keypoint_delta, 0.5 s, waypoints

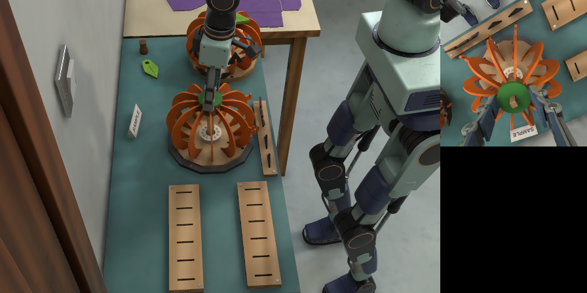R -13 879 909, -9 100 2, -17 0 -99, 54. Base. Camera 1848, 1 76 65, 100 -1 0

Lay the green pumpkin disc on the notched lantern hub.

R500500500503500518497500480 B500500500
